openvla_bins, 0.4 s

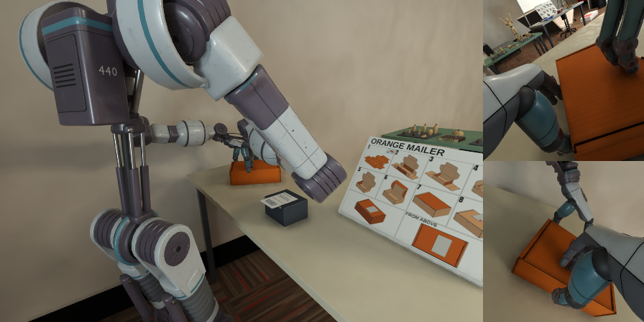R 34 27 1221, 9 95 31, 2 -31 95, 48, tips 21 24 153, 30 93 155, 6 92 155. L 31 28 1406, 22 97 11, -98 22 2, 80, tips 22 -7 153, 30 -108 155, 6 -108 154. Base. Camera 481, -9 -95 -29

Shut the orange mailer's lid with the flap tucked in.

129 131 129 128 128 128 102 128 128 128 128 128 127 128 128 128 128 128 128 128 128 128 173 128 128 128 128 128 128 128 128 128 128 128 128
